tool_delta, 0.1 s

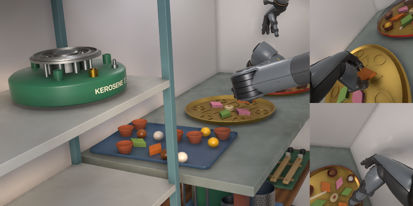R 518 320 2094, 0 100 -2, -19 2 98, 96, tips 17 -13 122, 29 106 123, 6 107 125, -18 107 121. L 327 517 1726, 0 100 0, 61 0 -79, 35, tips 17 -20 124, 26 -72 125, 6 -72 125, -13 -41 60. Base. Camera 568, -2 29 96, 100 7 0

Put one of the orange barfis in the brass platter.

R500500500 L501499507500500502486t501496499i500502499m500502499r500500500 B500500500
